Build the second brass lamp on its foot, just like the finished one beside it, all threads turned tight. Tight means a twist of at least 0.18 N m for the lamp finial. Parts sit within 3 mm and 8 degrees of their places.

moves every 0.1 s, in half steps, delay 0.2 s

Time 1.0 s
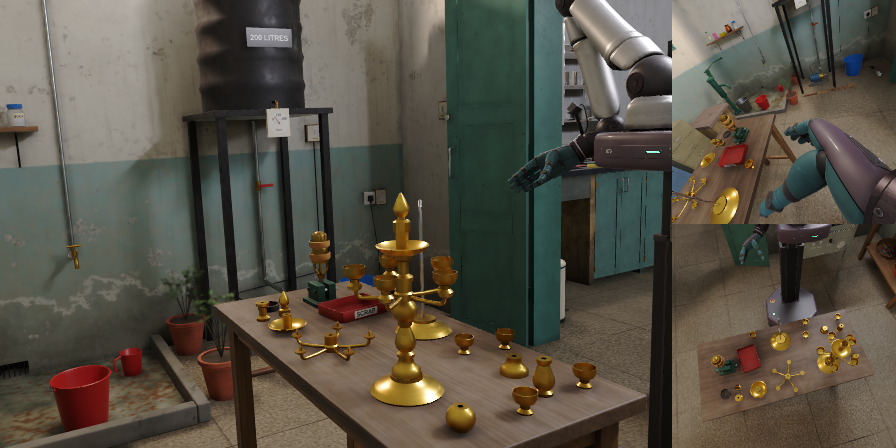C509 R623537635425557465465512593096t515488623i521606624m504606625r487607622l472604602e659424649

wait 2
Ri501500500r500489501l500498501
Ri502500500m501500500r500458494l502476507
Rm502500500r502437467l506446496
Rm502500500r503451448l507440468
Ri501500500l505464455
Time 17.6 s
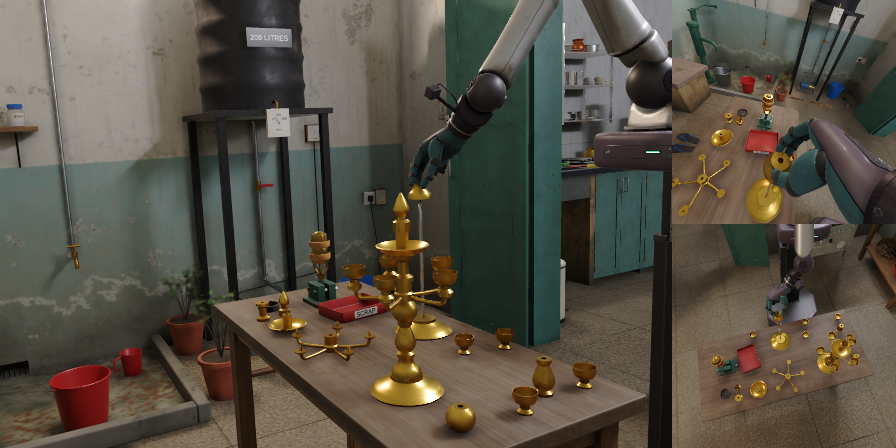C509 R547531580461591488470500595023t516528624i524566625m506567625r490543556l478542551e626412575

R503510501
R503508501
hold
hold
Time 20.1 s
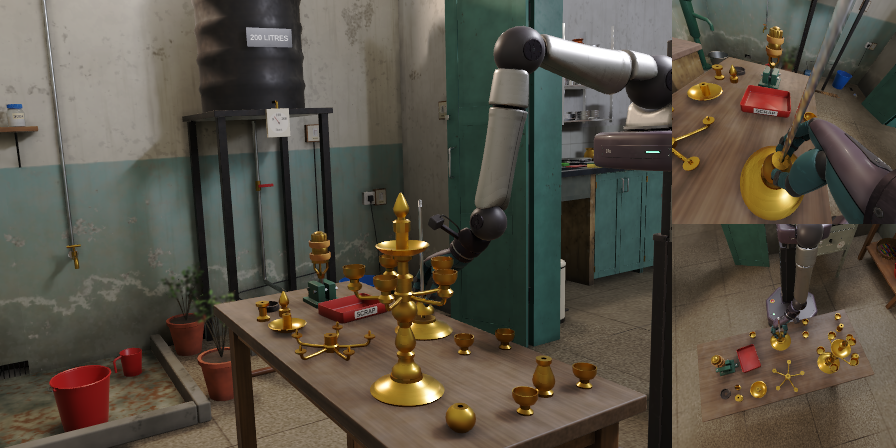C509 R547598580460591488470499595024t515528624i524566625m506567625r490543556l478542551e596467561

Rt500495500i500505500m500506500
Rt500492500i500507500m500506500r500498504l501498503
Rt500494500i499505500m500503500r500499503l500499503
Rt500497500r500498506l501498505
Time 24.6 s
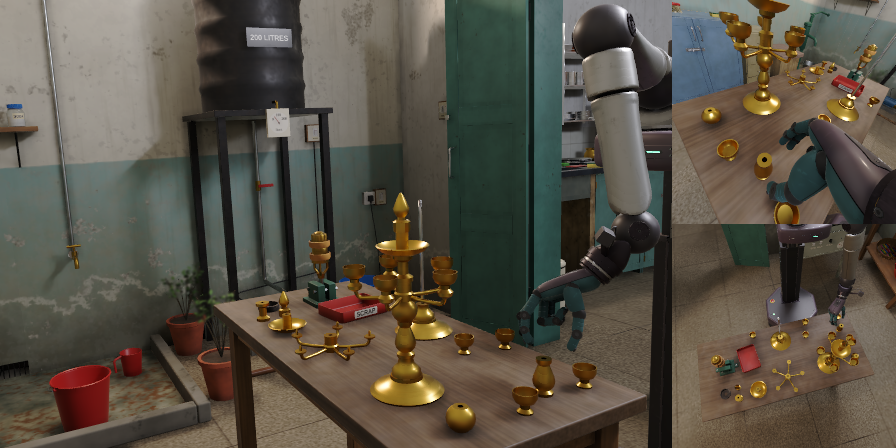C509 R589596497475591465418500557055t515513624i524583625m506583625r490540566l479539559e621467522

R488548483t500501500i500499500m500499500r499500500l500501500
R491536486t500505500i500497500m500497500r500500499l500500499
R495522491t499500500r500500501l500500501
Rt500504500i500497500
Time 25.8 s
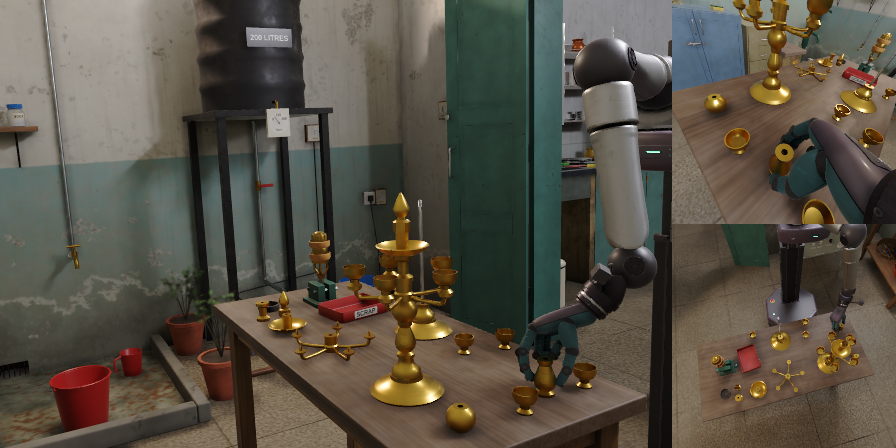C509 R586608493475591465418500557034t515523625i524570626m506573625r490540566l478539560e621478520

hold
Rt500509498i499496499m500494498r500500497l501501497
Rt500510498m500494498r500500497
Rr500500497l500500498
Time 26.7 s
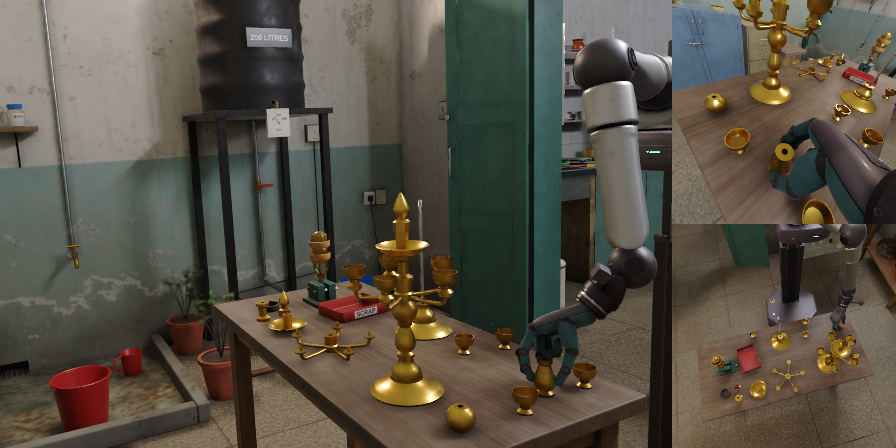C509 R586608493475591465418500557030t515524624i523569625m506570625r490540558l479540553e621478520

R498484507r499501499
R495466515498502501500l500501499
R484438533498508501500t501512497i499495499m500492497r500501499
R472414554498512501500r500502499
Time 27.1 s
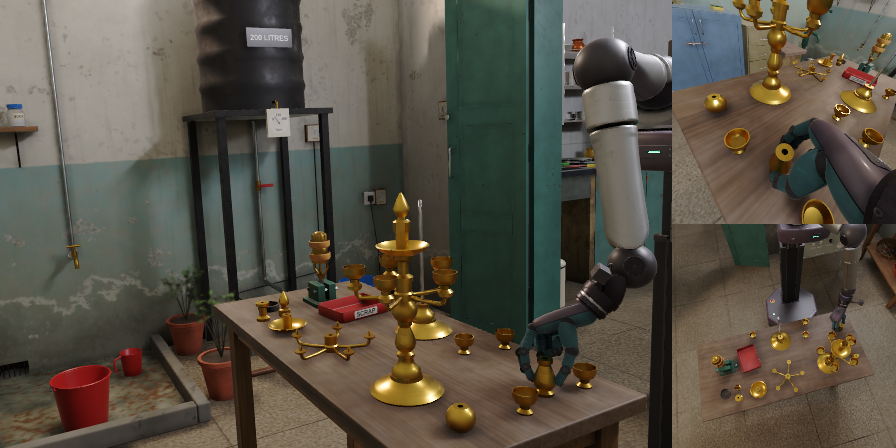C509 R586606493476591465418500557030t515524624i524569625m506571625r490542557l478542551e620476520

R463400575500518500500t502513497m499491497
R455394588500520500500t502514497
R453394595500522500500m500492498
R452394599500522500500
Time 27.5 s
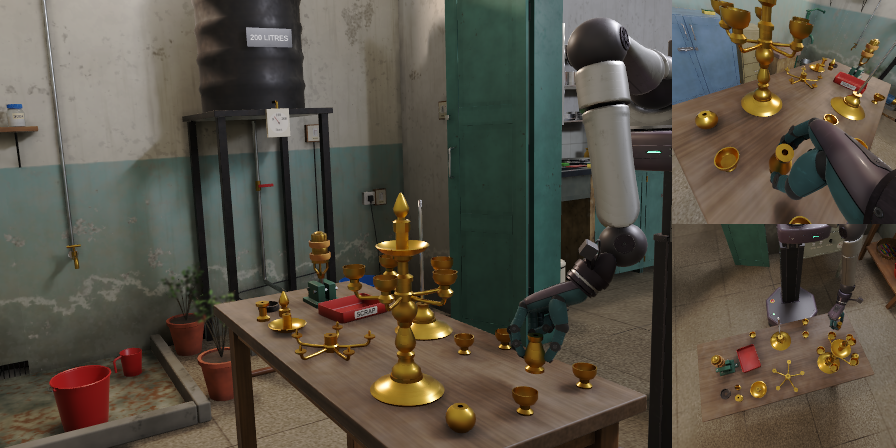C509 R581595501473590466422500562030t515524624i523568625m506570625r490543556l478542551e617463526

R455394601500522500500
R455394601500522500500
R458392597500522500500
R460390597500522500500
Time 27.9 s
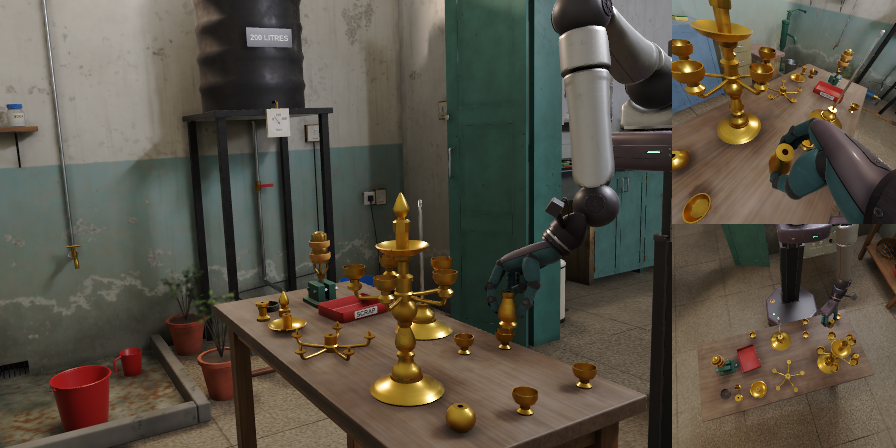C509 R574579516470590470429500571030t515524624i523569625m506570625r490543556l478542551e615447536

R466386595500520500500
R467384594500520500500
R468386596500520500500
R467390599500520500500
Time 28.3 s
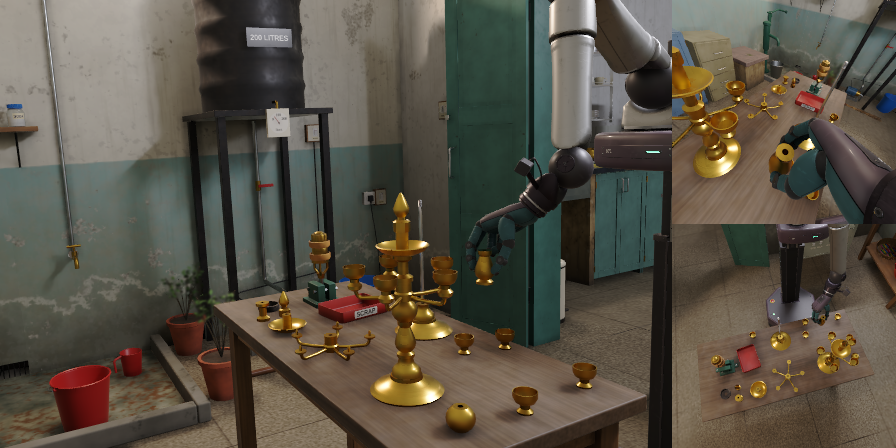C509 R568562530466590473438500578030t515524624i523569625m506570625r490543556l478542551e618431548

R463396604500522500500
R460404609500522500500
R456414615500524500500
R453424618500526500500
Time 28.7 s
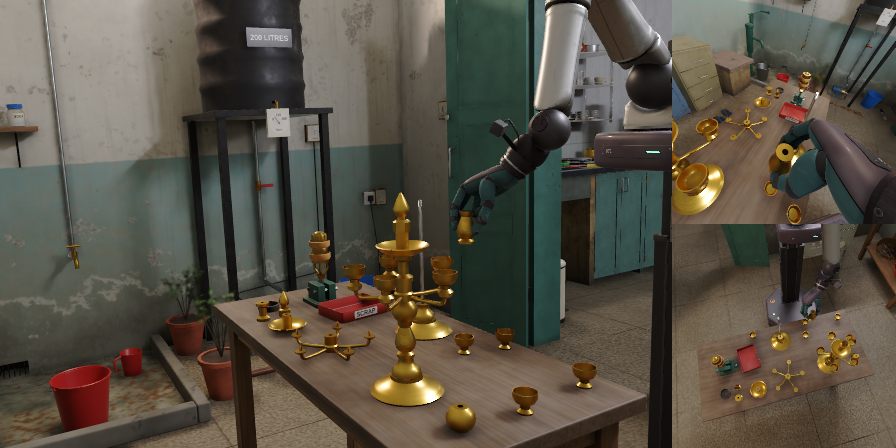C509 R562546545464590477447500585030t515524624i523569625m506570625r490543556l478542551e624418560

R450432622500526500500
R449440620500526500500
R454454610500524500500
R459468595500520500500
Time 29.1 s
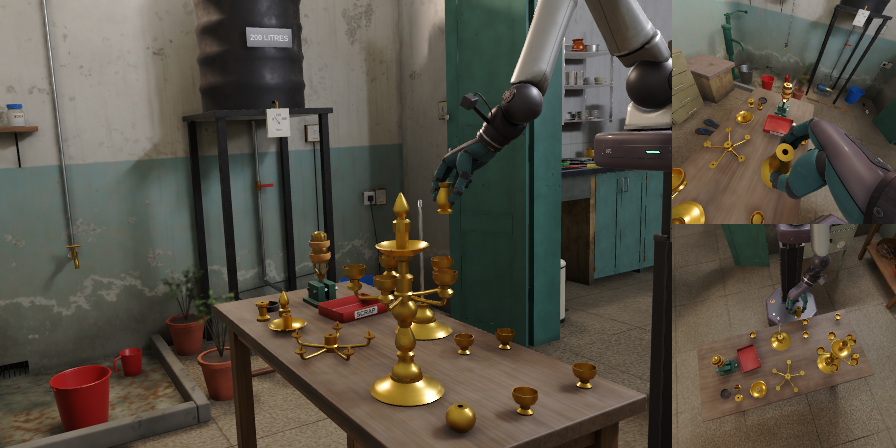C509 R555534563461590482458501591030t515524624i523569625m506570625r490543556l478542551e628412570

R470484570500514500500
R479496550501510502500
R487500530
hold
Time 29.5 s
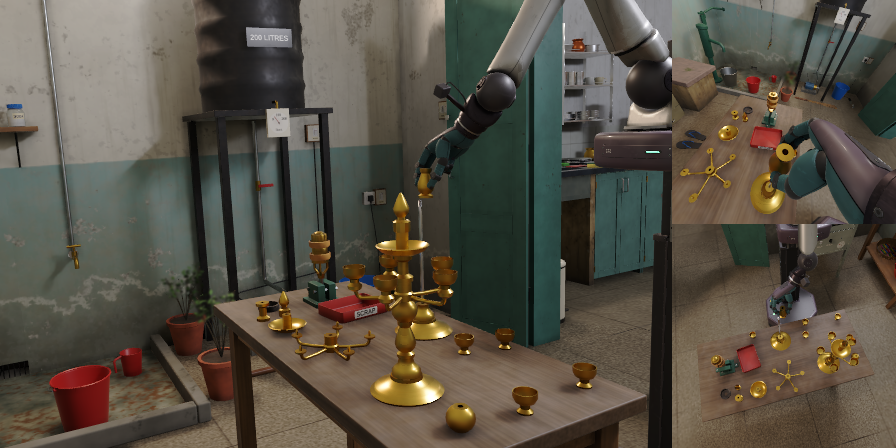C509 R548530578460590486469501595030t515524624i523569625m506570626r490543556l478542551e627411575

hold
hold
Rt500513497m499491497
hold
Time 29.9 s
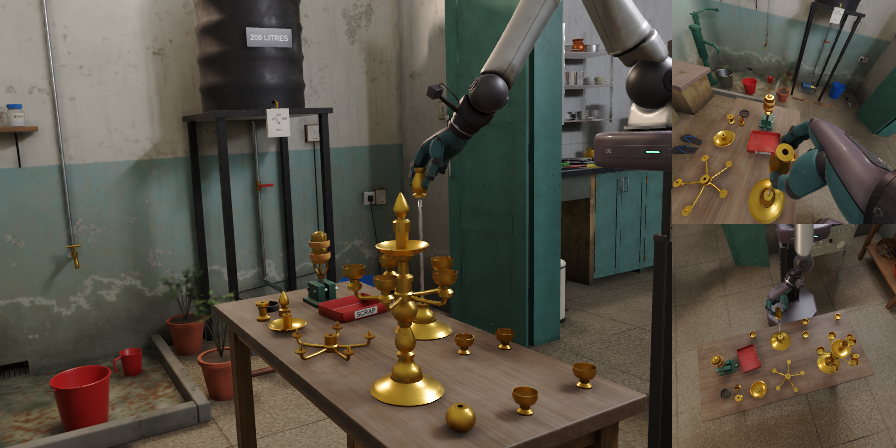C509 R547530580459590487470500595030t515524624i523569625m506570626r490543556l478542551e627412575

R503500501
R503502501501500496500
R500506500502500493500
R500508500
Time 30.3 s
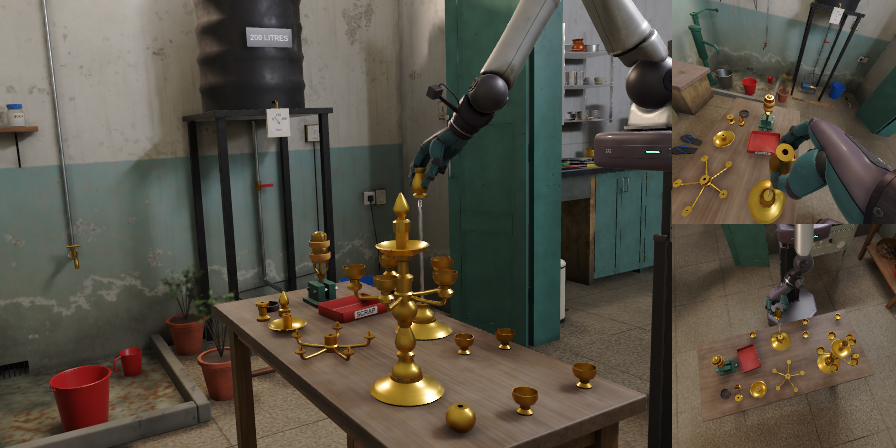C509 R547530580460591487470500595030t515524624i523568625m505570625r490543556l478542551e627412575

R500510500502500495500
R503512501
R503512501
hold
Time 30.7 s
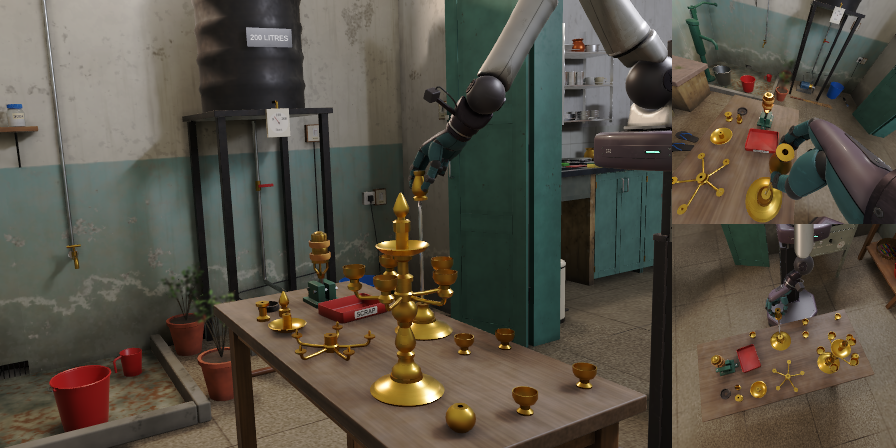C509 R547532580462592488470500595030t515524624i523568625m505570625r490543556l478542551e625413575

hold
hold
hold
R503514503
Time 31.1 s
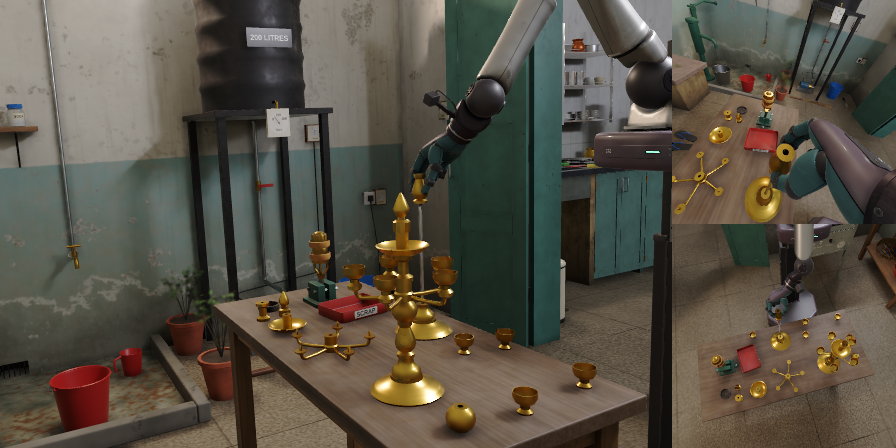C509 R547533580462592488470500595030t515524624i523568625m505570625r490543556l478542551e624414575

R503534503501500502500
R503568501
R501596502
R503618501
R503628501
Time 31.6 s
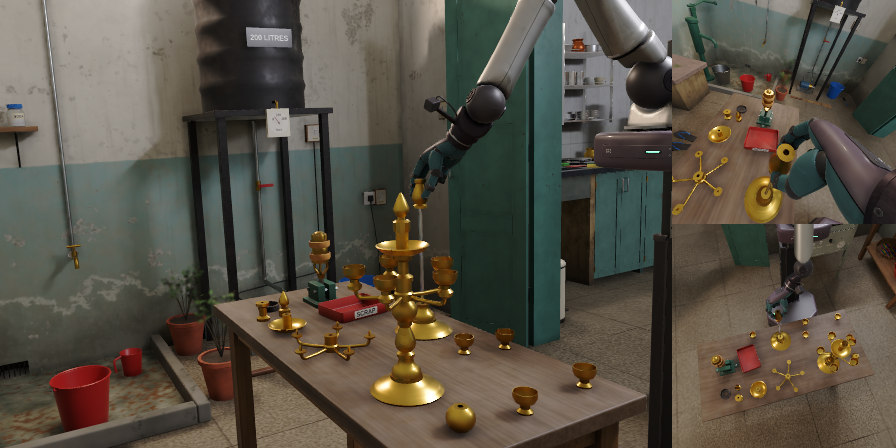C509 R547539580462592489470499595030t515524624i523569625m505570625r490543556l478542551e619419572

R503632501
R504632501
R503634501
R503632501
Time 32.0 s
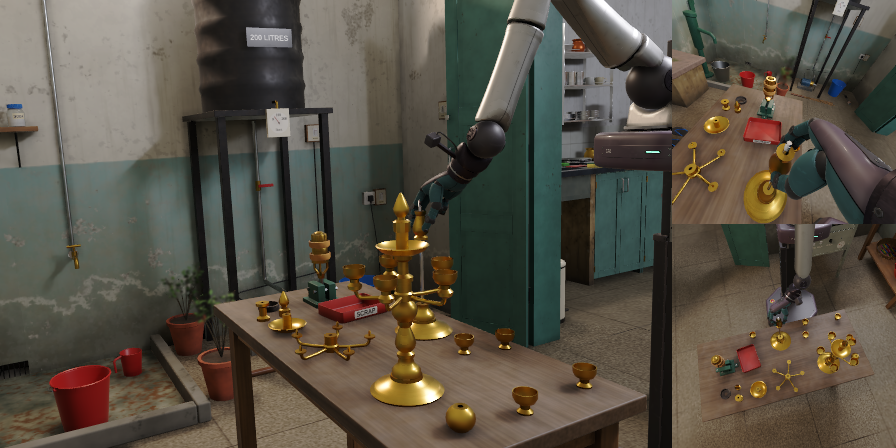C509 R546559580462592489470499595030t515524624i523568625m505570625r490543556l478542551e608434567

R503628503
R503620503
R505596502
R504572501t500510498i500497500m501493498
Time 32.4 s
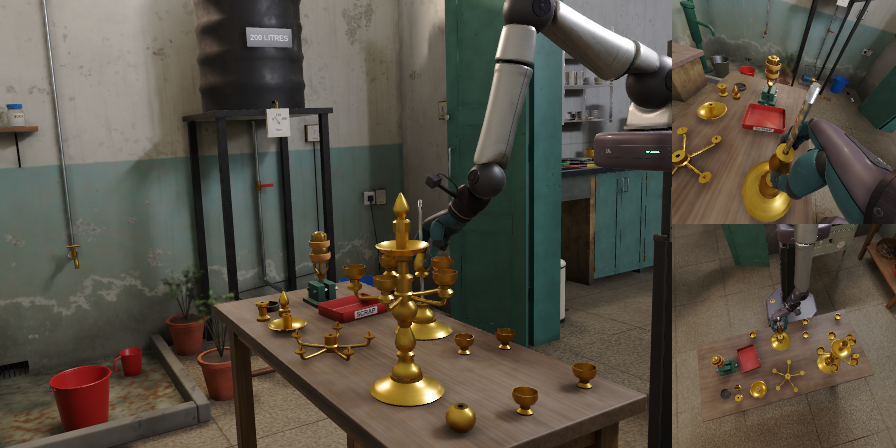C509 R547580580462592489470499595030t515524624i523568625m505570625r490543556l478542551e599451564

R503540501t500503499i500499500m500498499
R503520501t500499500i500501500m500501500
Rt500497500i500503500m499503500
Rt500495500i500505500m500505500
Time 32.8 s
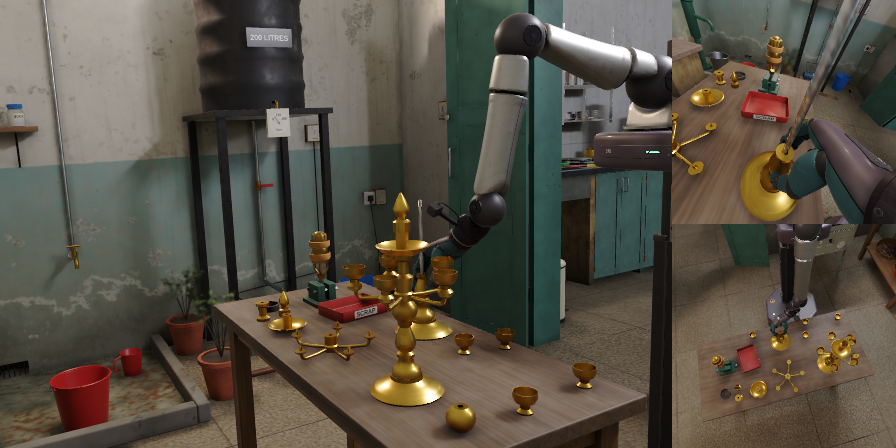C509 R547591580462592489470499595032t515523624i524569625m506571625r490543556l478542551e597460563

Rt500492500i500508500m500507500r500498503l500498503
Rt500494500i500505500m501505500r500499503l500499503
Rt500497500i500503500m501502500r500498506l501498505
Rr500499504l501499503
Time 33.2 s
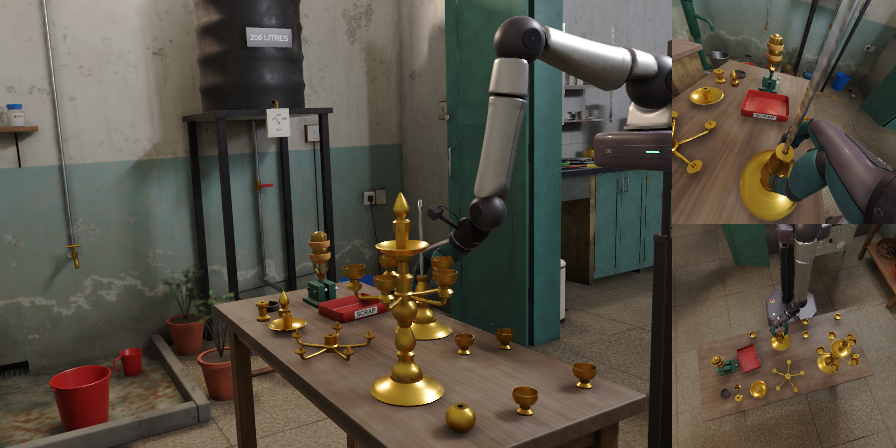C509 R547591580462592489470499595045t515517624i524576625m506577625r490542558l478541552e596460563

hold
Rr500500502l500500502
Rr500500502
Rr500500502l500500502
Rr500500502l500500502
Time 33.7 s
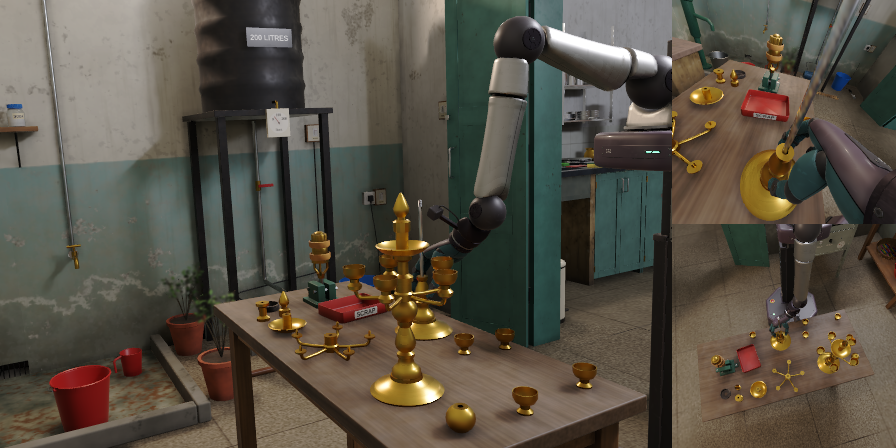C509 R547591580462592489470499595047t515515624i524577625m506578625r490541565l478540559e596460563

hold
R503496501l501500501
R516488503r500499501
R531478504498498501500i500501500m500501500
R554462491498496501500
R571454473498492501500t500498500i500502500m500502500
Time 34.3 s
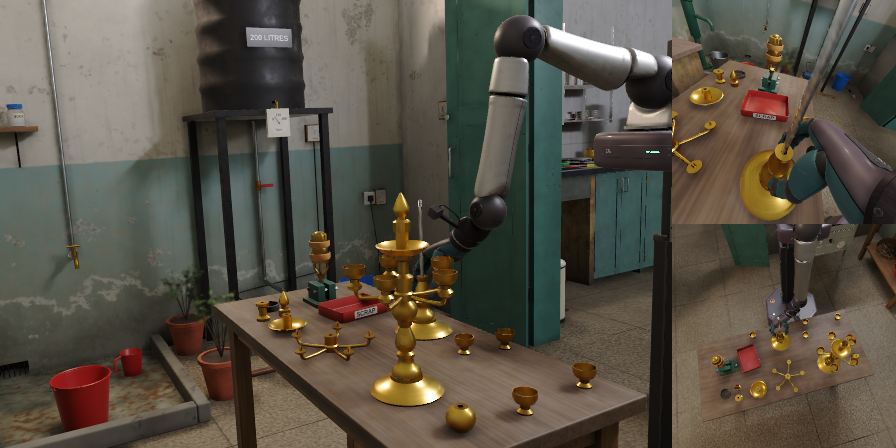C509 R548590580462592488470499595048t515515624i524577625m506578625r490540566l479540559e597458563

R570454435500486500500i500502500
R560462400500482500500t500497500i500503500m500502500
R538474372500478500500m500502500
R522482357500476500500t500497500i500503500m500503500
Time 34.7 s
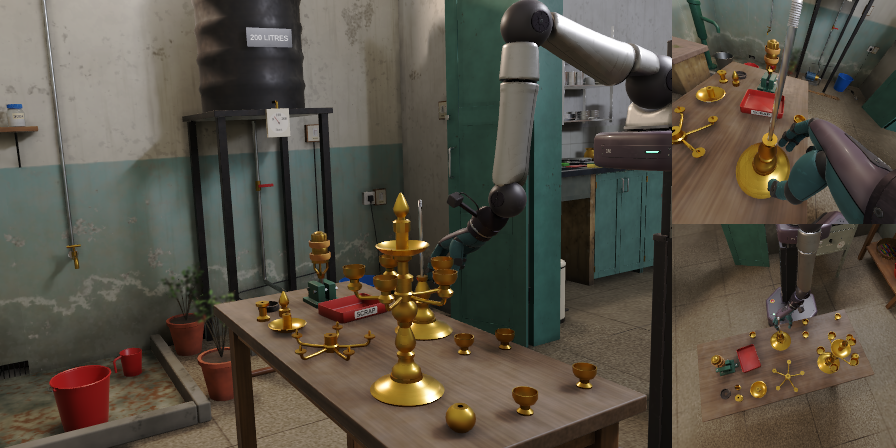C509 R558584573462591486464500593052t515513624i524580625m506580626r490540566l479540559e601451559

R505482352498476501500
R494478350499476503500t500497500i500503500m500503500
R485470350497480503500
R484466351497484503500
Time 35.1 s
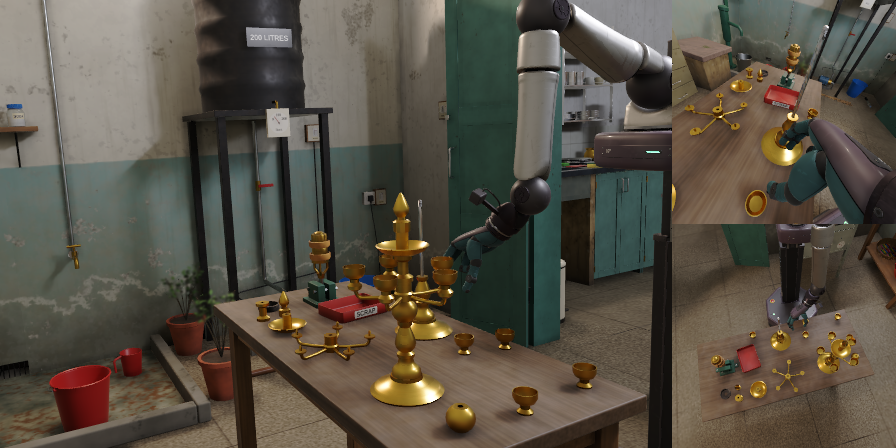C509 R560580547464591480452500587059t515510624i524584625m507584625r490540566l479540559e606449549

R486462357495490504500
R489462366
R493470394497498503500
R496478423
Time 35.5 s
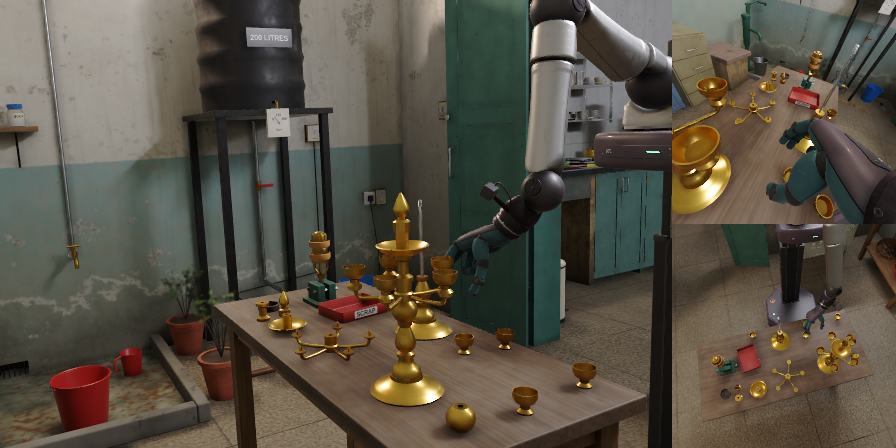C509 R557576527464590477447500585060t515509624i524584625m507585625r490540566l479540559e610448543

R499488456499500503500
hold
hold
hold
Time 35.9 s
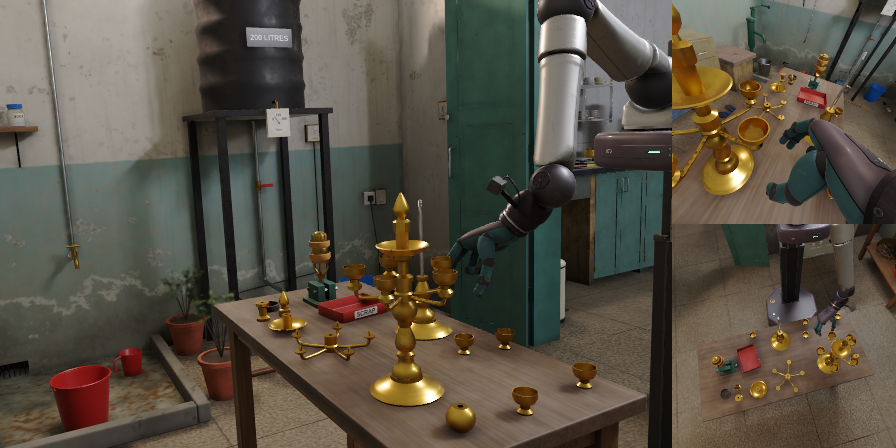C509 R556573517463590477447500585060t515509624i524584625m507585625r490540566l479540559e611449540

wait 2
R501506504e503508497
R501518504e503520497
R501536502e503538497
R501554502e499556498
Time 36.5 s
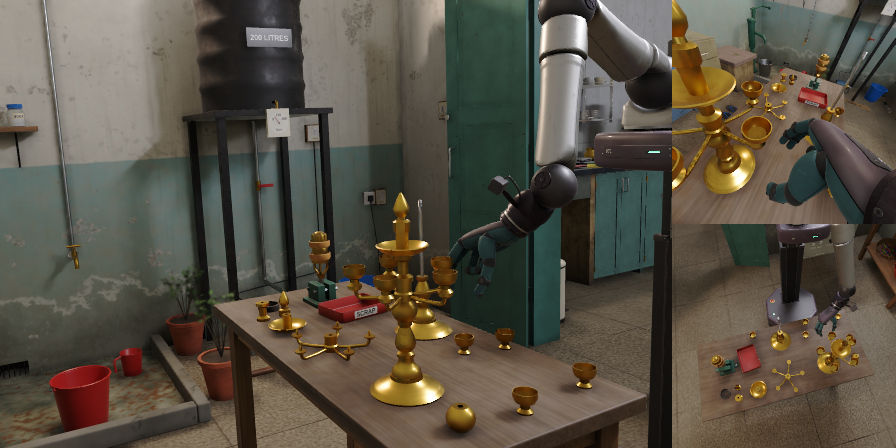C509 R557574517462590476447500585060t515509624i524584625m507585625r490540566l479540559e612449540

R501570502e497570497
R501570504e497570497
R501564504e499564498
R501558502e499562498
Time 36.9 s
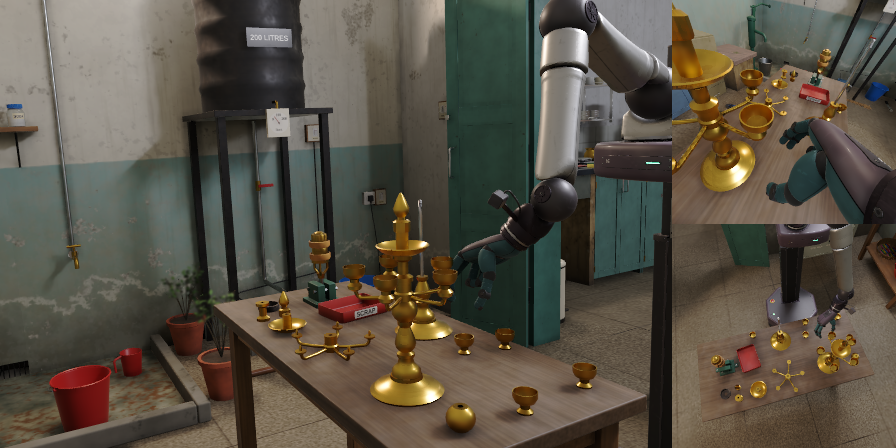C509 R557583517463590476447500585060t515509624i524584625m507585625r490540566l479540559e612459539

R501556502e500560500
R501558502e500560500
R501556502e500560500
R501556502e500558500
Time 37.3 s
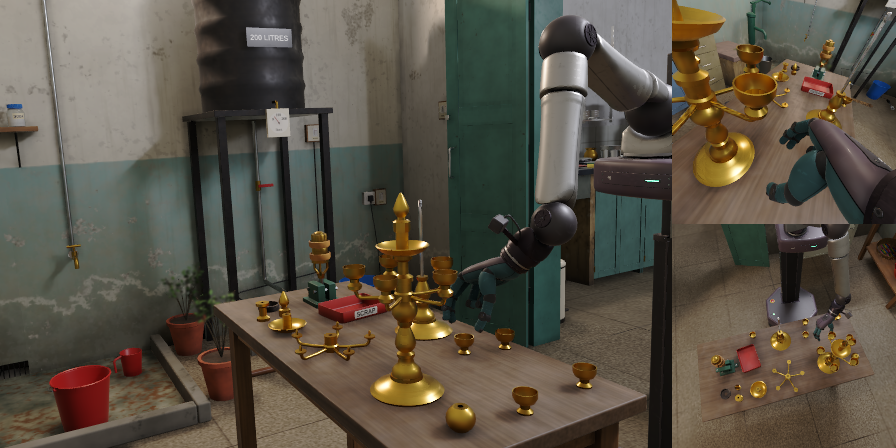C509 R557592517462590476447500585060t515509624i524584625m507585625r490540566l479540559e612468539

R501554502e500556500
R501546502e501550502
R501534502e502540506
hold
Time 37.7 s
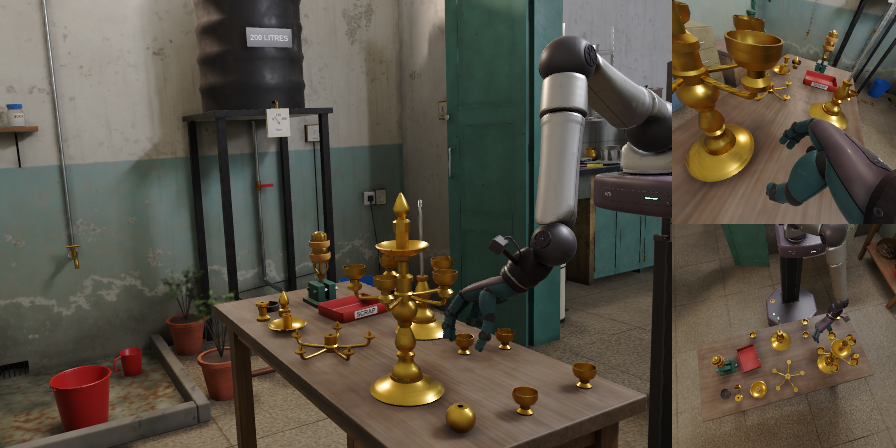C509 R557601517462590476447500585060t515509624i524584625m507585625r490540566l479540559e612477539

hold
hold
hold
hold
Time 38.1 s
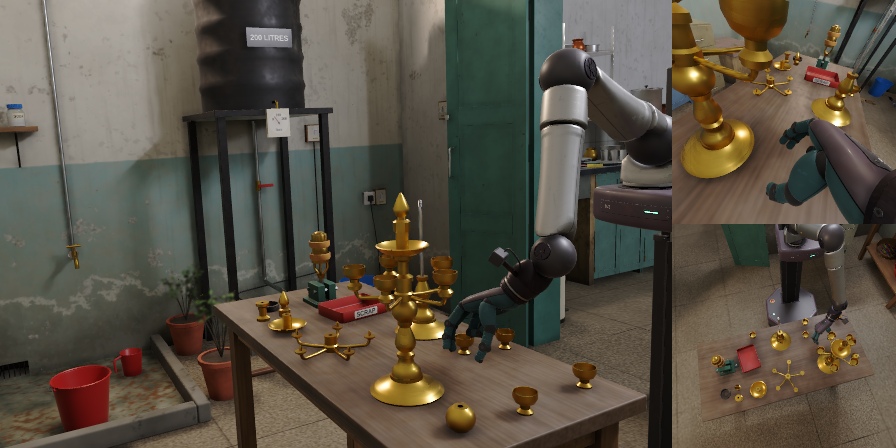C509 R556604517462590476447500585060t515509624i524584625m507585625r490540566l479540559e612479540

R507488502
R510474499t500499500i500501500m500501500
R510460480
R505454454498498501500t501498500i500502500m500502500
R497462420499498503500
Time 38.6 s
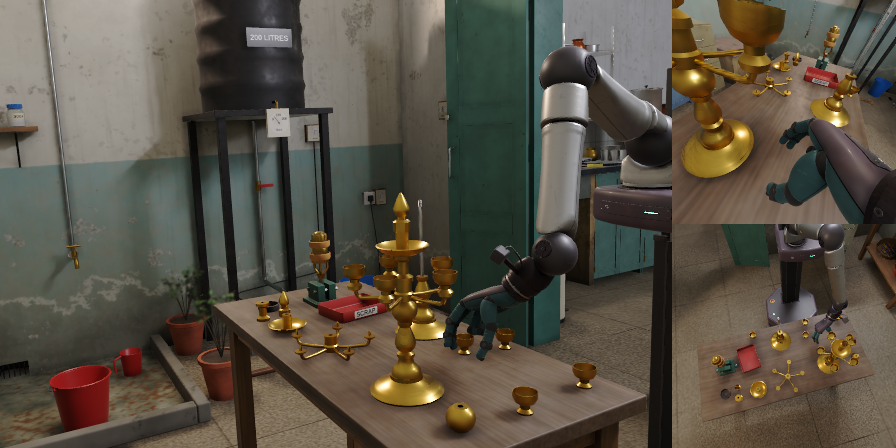C509 R557601516462590476447500585062t514509624i524585625m507585625r490540566l479540559e613477540

R490474393497496503500t500496500i500503500m500503500
R489488379497492503500t500497500i500503500
R489498372497486503500m500502500
R483502373499482503500
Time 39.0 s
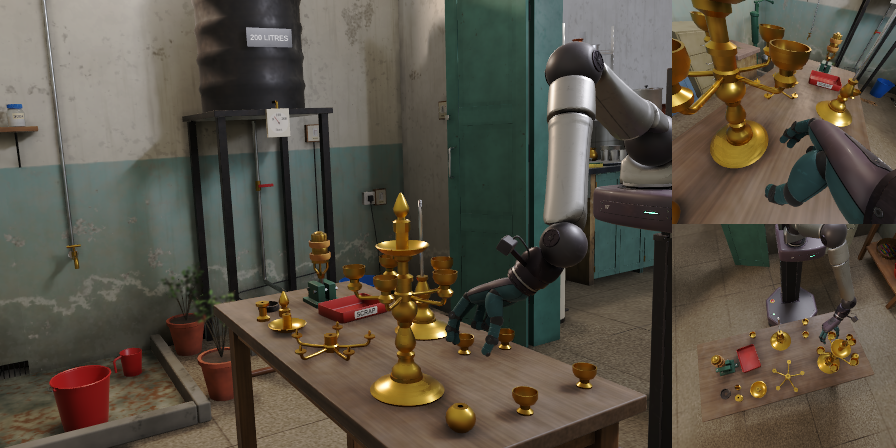C509 R556596502462589475445500584068t515505624i524588625m507588625r490540566l479540559e615478537

R478500370498480501500
R473500380498482501500
R471502394498484501500
R476506419498488501500
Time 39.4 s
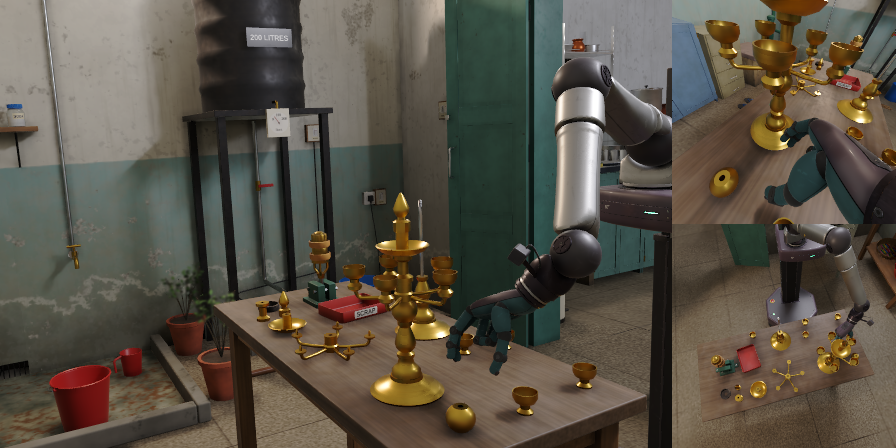C509 R553597482464589471438500578069t515505624i524589625m507589625r490540566l479540559e616487531

R481508445
R489506470
hold
R499500496
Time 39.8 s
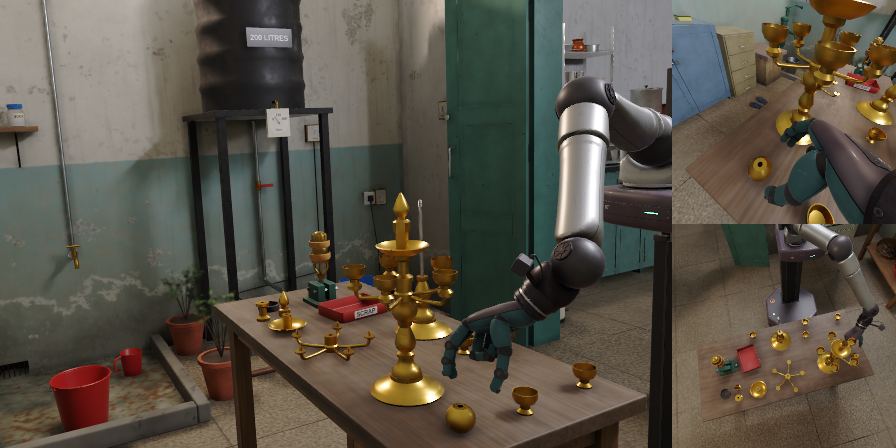C509 R550598471465588469434501575069t515505624i524589625m507589625r490540566l479540559e616494528

hold
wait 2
R497510497501498502500t500501500i500499500m500499500
R491522493m499500500
R487534488t500506500i500497500m500498499r500500499
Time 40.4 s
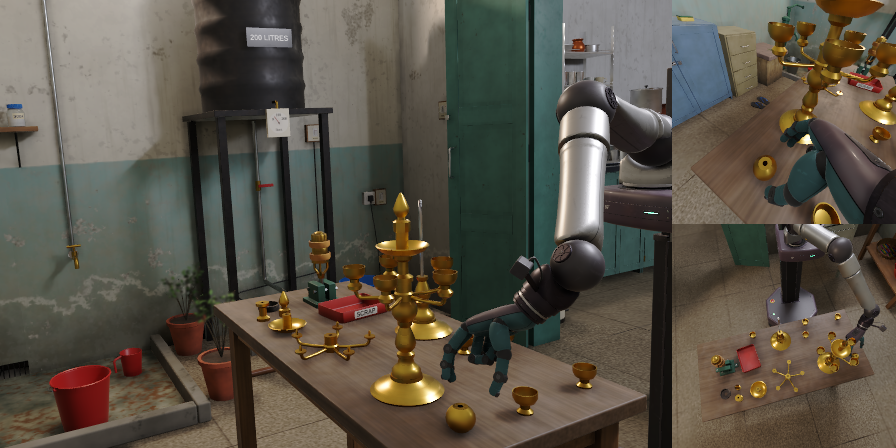C509 R549598470465588468434501575069t515505624i524589625m507589625r490540566l479540559e616495527

R484540484t500505500i500494500m500495500r500501500
R484540484t500504500i500495500m500495500
R485540486t500503500m500498500
R486534490t500509500i500496500m500497500r500500498l500500498
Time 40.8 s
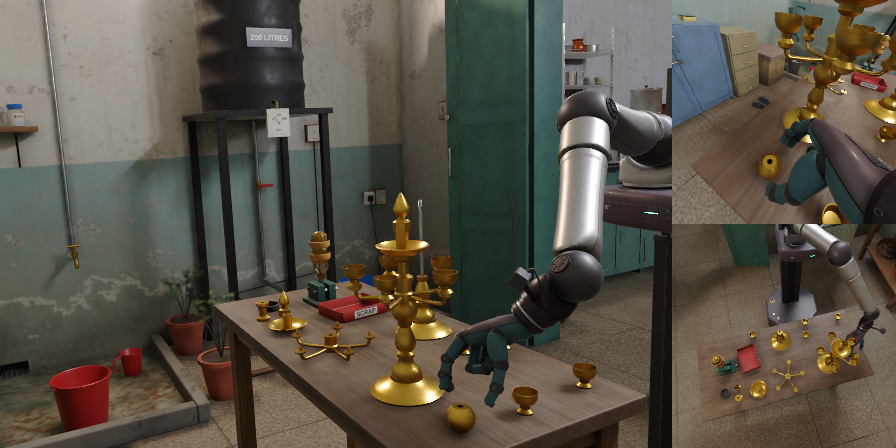C509 R547603468465588469433500574060t515510624i524584625m506585625r490540566l479540559e616503525

R489528493t500502500i500498500m500499500r500499500l500499500
R494518496t500506500i500495500m500495500r500500499l500500499
Rt500497500i500500501m500498500r500500501l500500501
Ri500501500m500499500
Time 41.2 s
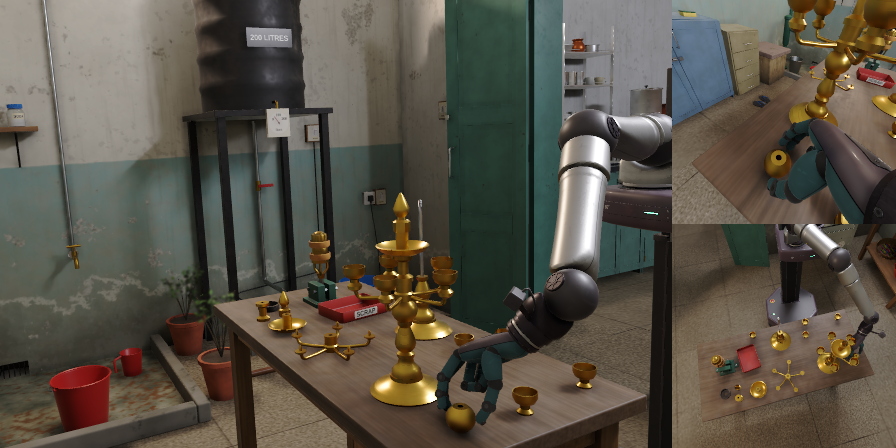C509 R545609466465588469433500574051t515515624i524580625m506582625r490540565l479539559e616510524

Rt500504500i500495500m500495500
R501498502t500505500i500495500m500495500
Ri500495500m500495500
Rt500504500i500499500m500495500
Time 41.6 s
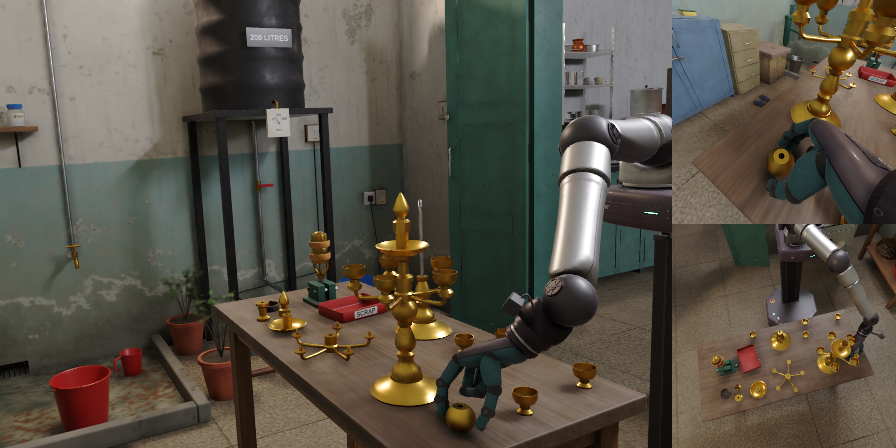C509 R545610466465588469433500574046t515516624i524577626m506577625r490540566l479539559e616511524

Rt500501500i500498500m500499500
Rt500507499i499496499m500498499r500500499l500500499
Rt500513498i499493499m500496499r500500497l501500497
Rt501514497m500494498
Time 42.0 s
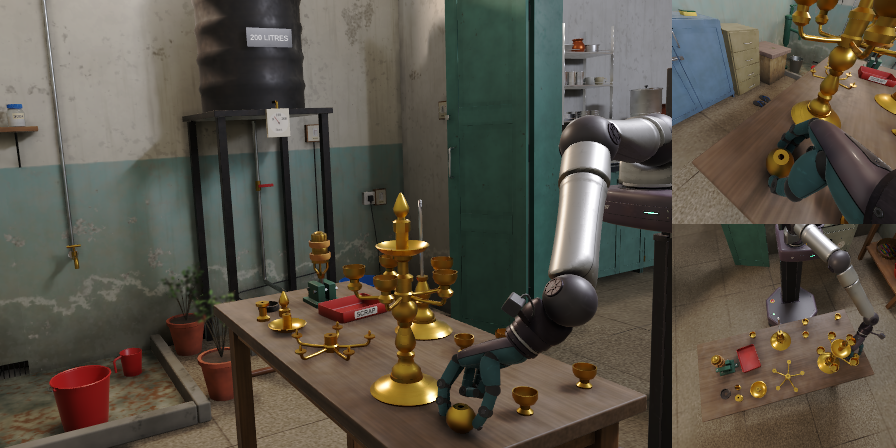C509 R545610466465588469433500574041t515519625i524575626m506575625r490540566l479539559e616511524

Rt501515497i500492499m500493498r500500497l501501497
Ri499491498m500492498r500500497
Rr500500497l500500498
Rr500500497l500500498
hold
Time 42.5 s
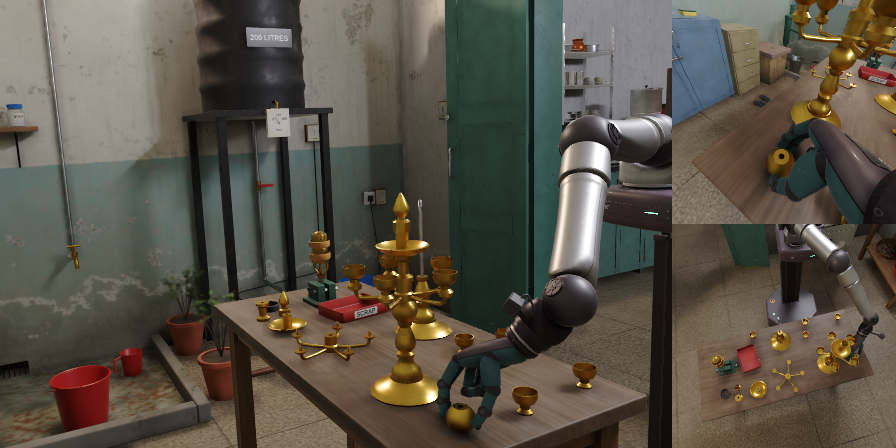C509 R545610466465588469433500574039t515520624i524574625m506574625r490540561l479540555e616511524

Rr500501497l500501498
hold
R501494504
R505482507r499501499l500501498
R509466514500502500500
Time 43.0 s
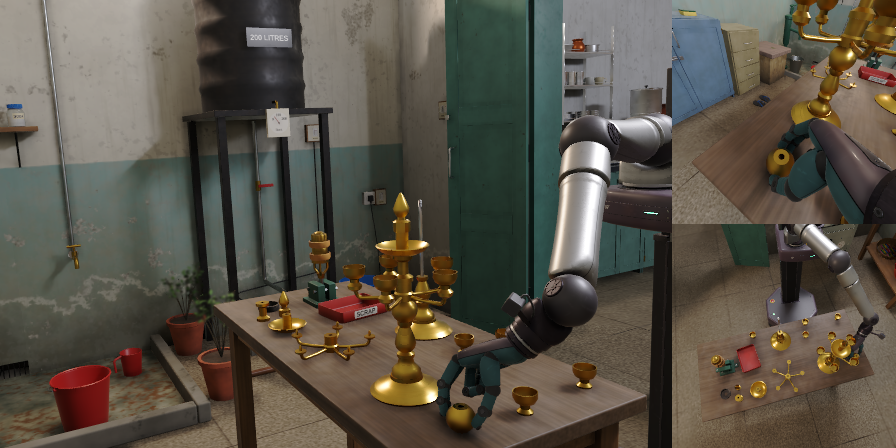C509 R545610466465588469433500574039t515520624i524574625m506574625r491541557l479541552e616511524

R525442536500508500500
R541426562500514500500i500492499r500501499e502392518
R557420588500520500500
R564422605500522500500
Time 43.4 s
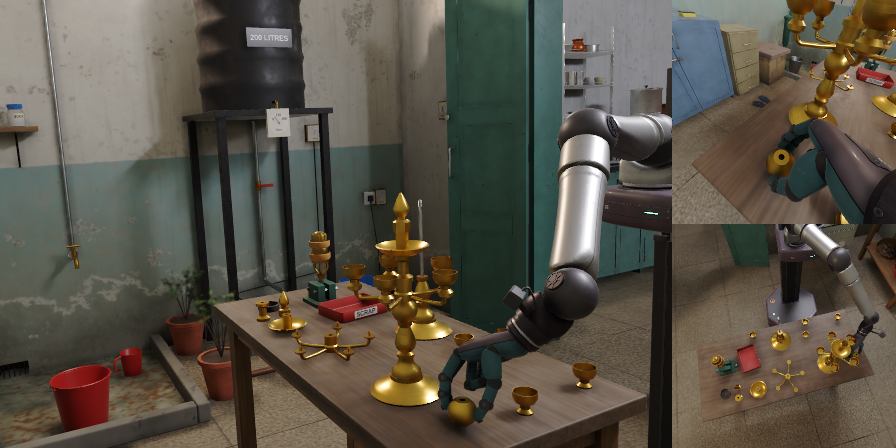C509 R547604469464588469435500576039t515520624i524574625m506574625r490542556l478542551e616502526

R568428616500522500500
R566434621500522500500
R560436627502520499500
R551438633501520497500
